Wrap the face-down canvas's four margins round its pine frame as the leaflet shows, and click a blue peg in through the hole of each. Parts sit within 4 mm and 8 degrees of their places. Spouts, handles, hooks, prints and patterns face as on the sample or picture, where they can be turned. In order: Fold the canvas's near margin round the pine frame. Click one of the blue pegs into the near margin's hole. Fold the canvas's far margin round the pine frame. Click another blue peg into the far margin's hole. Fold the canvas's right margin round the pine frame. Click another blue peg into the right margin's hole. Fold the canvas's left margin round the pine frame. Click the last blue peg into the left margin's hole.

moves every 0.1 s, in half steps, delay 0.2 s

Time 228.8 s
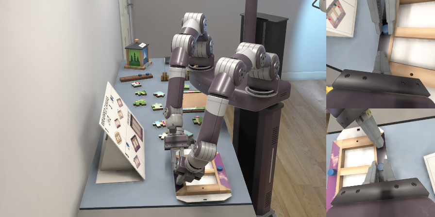C525 R509712557505574433400500492019e518609628 L508713543465583543592538502000e552609549

hold
hold
R500508500
R500498500
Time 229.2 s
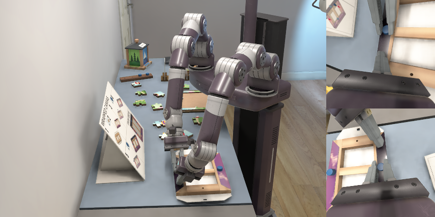C525 R509712557506573432400500492019e518610628 L508713543465583543592539502000e552609549

R500496502
hold
hold
L504512501
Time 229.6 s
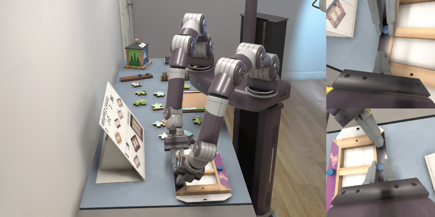C525 R509712557506574433400500492019e518609628 L508713543465583544592538502000e552609549

R498498500500500502515 L504516501
hold
hold
R500500500
R502496500 L504516501
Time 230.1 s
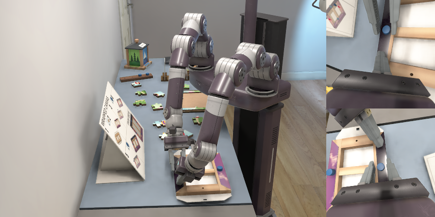C525 R509712557505574433400500492034e518609628 L508713543465583544592539502000e552610548

R502484500500498500500
R502470502500492502500
R505468507501482504500
R507472514500472508500
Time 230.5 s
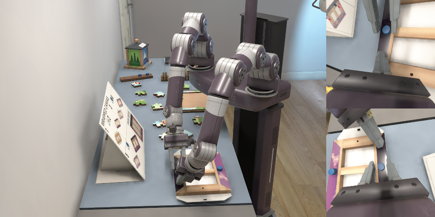C525 R509710558506574433400499490034e518608628 L508713543465583544592539502000e552610548

R508478520500466508500
R508486528500464508510
R508490528498464510500
R510492531500464510509
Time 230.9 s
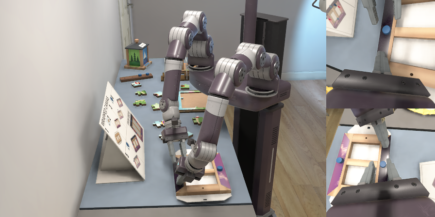C525 R511704562515575435405493470037e516602630 L508713543465583544592539502000e552610548

R511494533500466508500
R509494533500466508508
R510496531500466508500
R509498533500464508508
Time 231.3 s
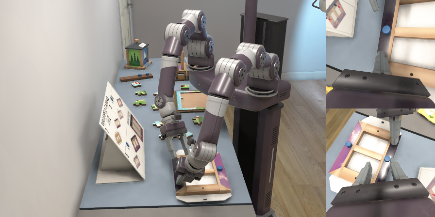C525 R513703569526576440417486446061e513599632 L508713543465583544592539502000e552610548

R509498533500464510500
R509498533500466510509
R509500533500466508500
R507500534500466508509
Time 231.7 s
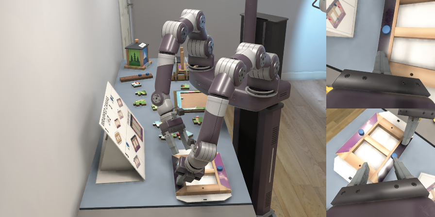C525 R514702576535578448435480426078e510596634 L508713543465583544592538502000e552610548

R507502534500466510500
R509504535500464510507
R509506533500464508500
R507508532500466508500
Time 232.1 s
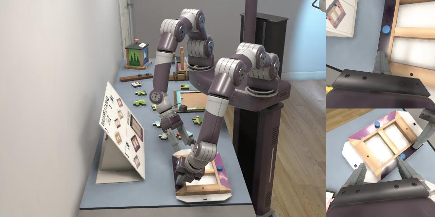C525 R516702584541581458458476412094e509595635 L508713543465583544592538502000e552610548

R506512530500466508500
R506516528500466510500
R503520521500470508500
R503520513501474506500
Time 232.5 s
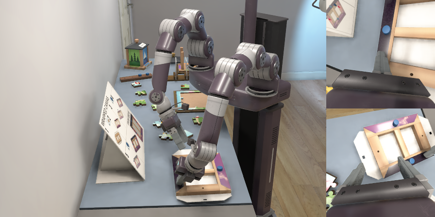C525 R517704591546583469485473405094e508595636 L508713543465583544592538502000e552610548

R503514507499482506500
R501508504499492504500
hold
hold
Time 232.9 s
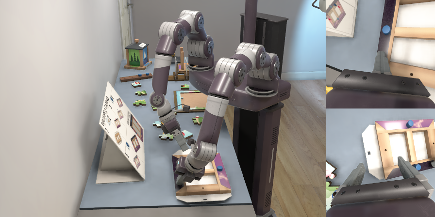C525 R518708594546585476502472404094e507597634 L508713543465583544592538502000e552609548

hold
R502500498
R502502498500498500500
R501514496
R497526493
R498528489
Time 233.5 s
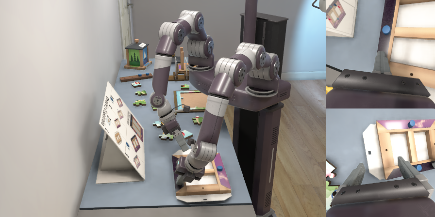C525 R518709594546586477503472404094e507598634 L508713543465583544592538502000e552610548

R499522485
R502512482
R502500482
R500488482 L504516501498500498500
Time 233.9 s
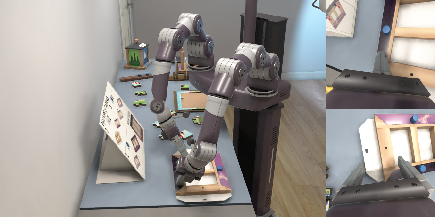C525 R517715592546586477503472404094e506603632 L508713543465583544592538502000e552609548

R500480484
R498476479
R500476473
R499478467
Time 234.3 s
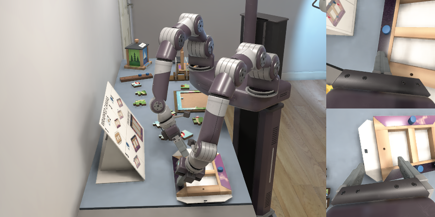C525 R518712589546586478504474404094e507602630 L508713542465583542592538501000e553609548

R500480463
R500484465
R501488467498500500500
R501496467
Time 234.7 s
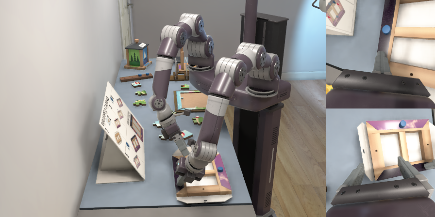C525 R518707583546586478504473404094e509600629 L508713542465583542592538501000e553609548

R501504467
R500512471
R500518473
R500520482
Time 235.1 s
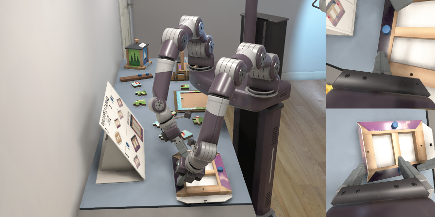C525 R518707576546586478504474404094e510602626 L508713542465583542592538501000e553609548

R500516490
R501510496
hold
hold
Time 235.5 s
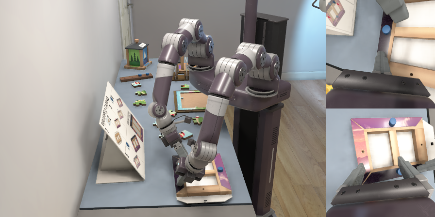C525 R518710573546586478504474404094e510606624 L508713542465584542592538501000e553609548

R501506496 L503496513
R501508496 L507476514503498497500
L520464519509488498500
L534460522513478497500
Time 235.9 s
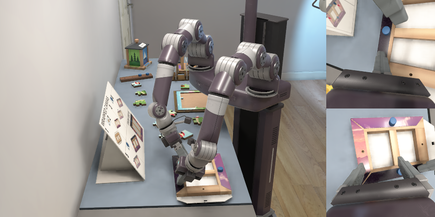C525 R518711573547586479503475403094e510606624 L508712543465583543593538502000e553608549

L544474532513472495500
L549484539515470495500
L549490546515468495500
L545494547515468495500
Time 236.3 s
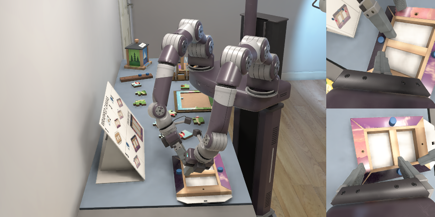C525 R518711573546586479503475403094e510607623 L516705548460581543592534521000e557599550

L544496551515468495500
L542496552515468495500
L539496554515470495500
L535496555517470496500
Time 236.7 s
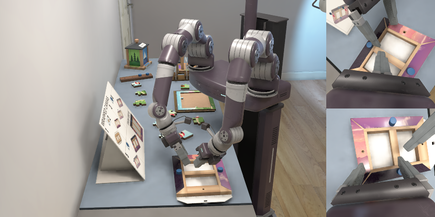C525 R518711573546586479503475403094e510607623 L526704558452578541584528547000e564594551

L533496554517468496500
L533498556515468495500
L528498557515470495500
L526500557515470495500
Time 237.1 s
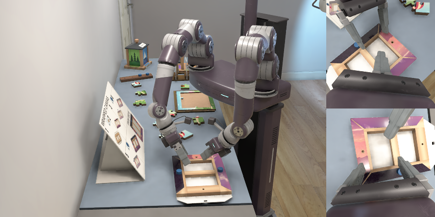C525 R518711573546586479503475403094e510607623 L534704570445575537571518568000e569592553

L525504555515470495500
L524508550515470495500
L519514543513474497500
L513518534509480496500
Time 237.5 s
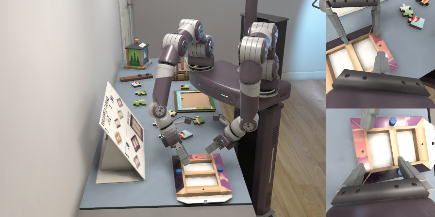C525 R518711573546586479503475403094e510607623 L540704582439573532553507585000e572594556

L507512522507488497500
L504504511502494498500
L502502502500498500500
hold
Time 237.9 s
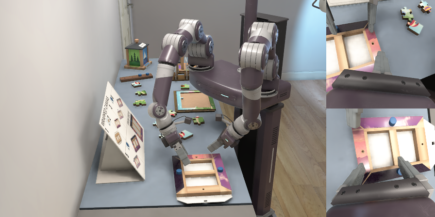C525 R518711573546586479503475403094e510607623 L542707588437572529541500591000e573599556

hold
hold
L500510500
L502520498
L502522498
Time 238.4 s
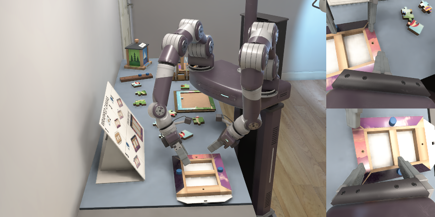C525 R518711573546586479503475403094e510607623 L542708588437572528541500591000e573599556

L500518498
L500516500
L500514500
hold
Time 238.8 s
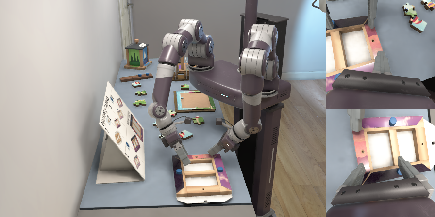C525 R518711573546586479503475403094e510607623 L543712587437572528541500591000e573604555

hold
R500486502496502499500
R498466510494506499500
R491458531494516499500
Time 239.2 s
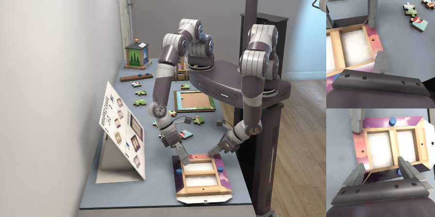C525 R518711573546586479503474403094e510607623 L543712587436571528541501591000e574605554

R484464554495528497494
R479470569493534496500
R477476575495536497496
R477480577495536495500
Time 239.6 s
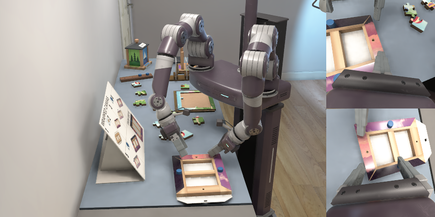C525 R516703579544585470491471405088e509597630 L543712587436571529541500591000e574605554

R476482581495536495497
R475486583495536497500
R476488581495536497497
R476488581497536495500
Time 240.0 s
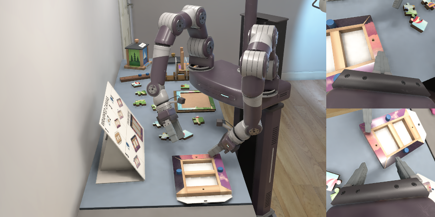C525 R510699596536581455465467412081e507589645 L543712587436571529541500591000e574605554

R476488581497536495497
R476490581495538495500
R478490581495538495500
R475490583495536497500
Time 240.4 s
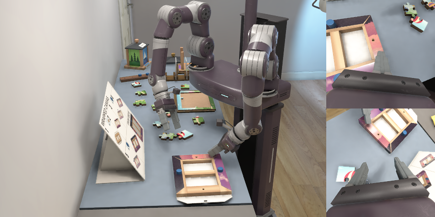C525 R504696614524578443441465427075e507585660 L543712587436571529541501591000e574605554

R475492583495538497495
R475494583495538495500
R475492583497536495500
R473492584497536495500
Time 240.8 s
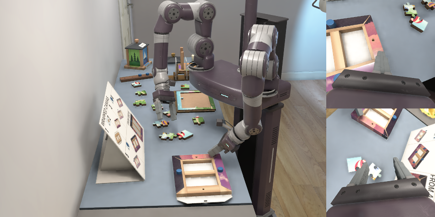C525 R499694633509575434422464449070e507583675 L543712587436571528541501591000e574605554

R473494586495538495495
R473496584495538497500
R473496584497538497500
R475494587495538495500
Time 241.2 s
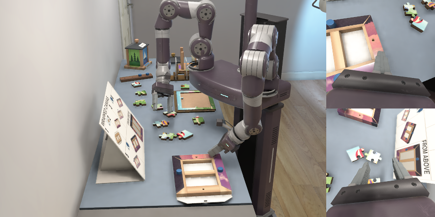C525 R493693652492572431410465474065e507583691 L543712587436571528541501591000e574605554

R474496589495538495496
R474498589497536495500
R474498589495536495500
R474498589495538495500
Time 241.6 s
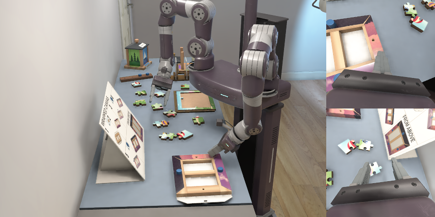C525 R488692671475569433405467502061e510583706 L543712587436571528541501591000e574605554

R474498590495538495495
R473498592495538495500
R475498593495538495500
R478498591497536497500
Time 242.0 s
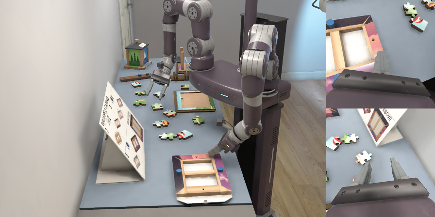C525 R483691690459568439409472529056e514584718 L543712587436571528541501591000e574605554

R477500593497538497496
R475500595495538495500
R477500593495538495500
R477502593495538495500e508504512 Le485514482
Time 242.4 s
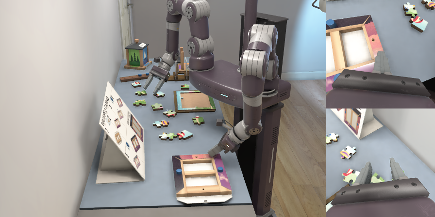C525 R478691711445567450420476555052e518586727 L543712587436571528541501591000e574605554

R479502594495538495495
R479502594497538497500
R481502596497538497500
R481502596495538495500
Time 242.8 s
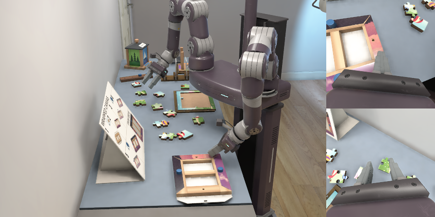C525 R473692731436567464438482576047e521588732 L543712587436571528541501591000e573606552

R481504594495538495495
R482504592497538497500
R481504596497540497500
R482504598495540495500
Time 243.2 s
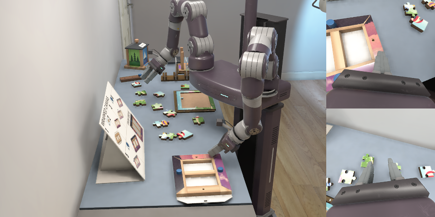C525 R469693752430568480461487591042e521591737 L543712587436571528541501591000e573606552

R483504597495540495500
R485506595497538495500
R485506595497538495497
R485506595495538497497
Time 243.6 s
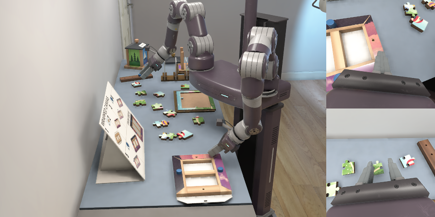C525 R465694773428570497488492599042e520594742 L543712587436571528541501591000e573606552

R485508595495540497500
R487508595497540495500
R487508593497538495500
R488510592497538495500
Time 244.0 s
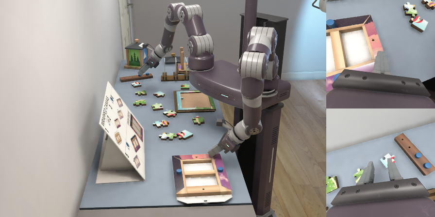C525 R461696794432572514516496599039e518599747 L543712587436572528541501591000e573606552

R488512592497538495500
R486514589497536495500
R489518588497536497500
R493522570498532498500
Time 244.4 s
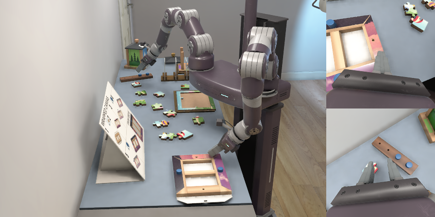C525 R459699814441575529543499590039e514606753 L543712587436572528541501591000e573606552

R495520550498524498500
R495512530500514498500
R497506512
R497500503502502500500
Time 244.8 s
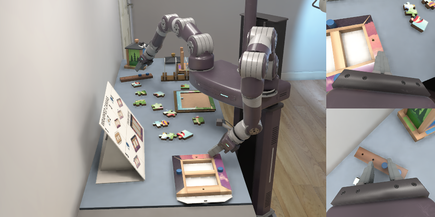C525 R457703830450578539562501579039e510616758 L543712587436572528541501591000e573606552

R498498500500502500500
hold
R501498496
hold
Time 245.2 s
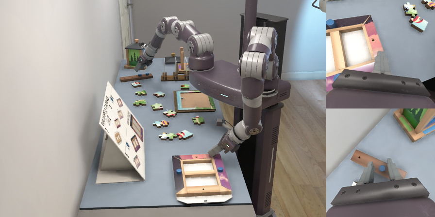C525 R457704832451578540564500577039e509618758 L543712587436571528541501591000e573606552

hold
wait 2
R499496496
R499496494
hold
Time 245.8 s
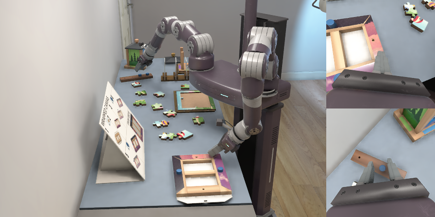C525 R457704832452578540564500577039e509618758 L543712587436571528541501591000e573606552

hold
hold
R500510498
R502524498
R502526498
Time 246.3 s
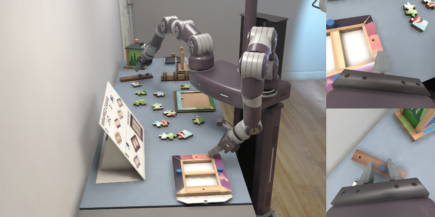C525 R457704831452578540564500577039e509618758 L543712587436571528541501591000e573606552

R500522498
R500518498
R500516498
R500508498
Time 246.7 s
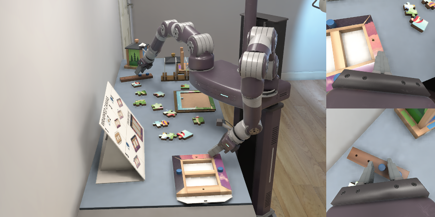C525 R457710831452578540564500577039e509623758 L543712587436572528541501591000e573606552

hold
hold
R500498498500500500461
hold
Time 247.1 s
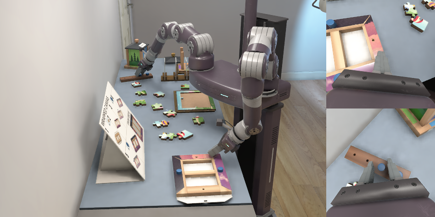C525 R457712831452578540564500577039e509625758 L543712587436571528541501591000e573606552

hold
hold
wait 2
R501480496
R499464494502498500500
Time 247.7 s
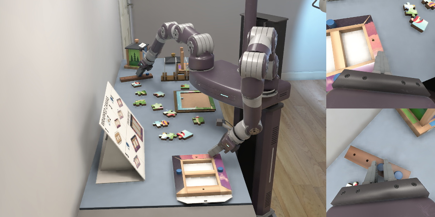C525 R457713832452578540564500577020e509625758 L543712587436571528541501591000e573606552

R497460475500492500500
R496464454500484500500
R496470436500478500500
R495476421500474500500
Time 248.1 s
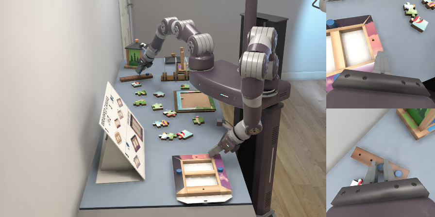C525 R457706829450578538561500579020e509619758 L543712587436571528541501591000e573606552

R496480409498470500500
R497482401498468500500
R499482393498466500500
R500484387498464500500
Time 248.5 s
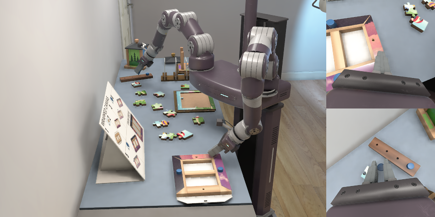C525 R456701812444578528544499590020e510608753 L543712587436571528541501591000e573606552

R503484384498462500500
R504486382498462500500
R506488382498462502500
R510488383498464502500
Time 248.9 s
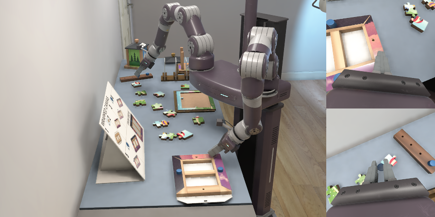C525 R457698788439578513520499598020e512598745 L543712587436571528541501591000e573606552

R512488382498464500500
R512490382498464500500
R513492384498464500500
R515492385498466500500
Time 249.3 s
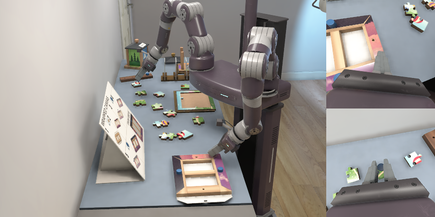C525 R459695764437578497494499600020e513591738 L543712587436571528541501591000e573606552

R518492383500466500500
R519492385498466500500
R521492386498464500500
R523494386498466500500
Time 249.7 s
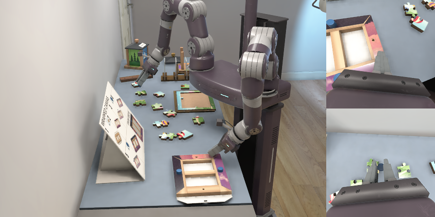C525 R462694740440578482470499595020e513586729 L543712587436571528541501591000e573606552

R525496387498468502500
R525496387498468502500
R527496389498468500500
R529496390498468500500
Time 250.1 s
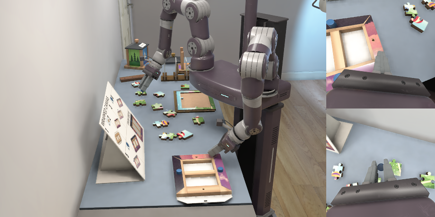C525 R467693716446578468448499585020e513582721 L543712587436571528541501591000e573606552

R531498390498468500500
R532498392498468500500
R534500393498468500500
R536500391500470500500
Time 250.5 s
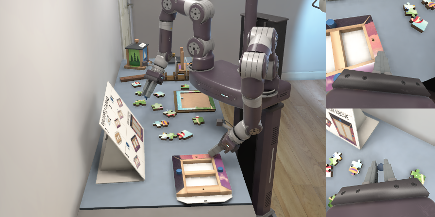C525 R474693692455578456430500571020e512580711 L543712587436571528541501591000e573606552

R538500394500470500500
R540500394498470500500
R540502394498472500500
R541502397498472500500
